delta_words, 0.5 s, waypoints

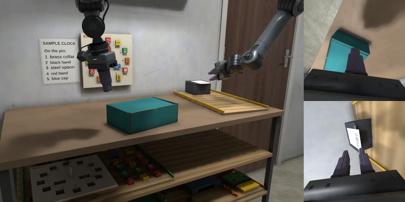R 340 175 1370, -34 42 84, 16 91 -39, 26. L -153 153 841, 16 98 13, -81 5 59, 0. Base. Camera 314, 0 23 97, 100 -1 0

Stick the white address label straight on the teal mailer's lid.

R left 15 down 44 away 45 tipaway 14 tipleft 5 L away 1 tipaway 0 open 1 B500500500
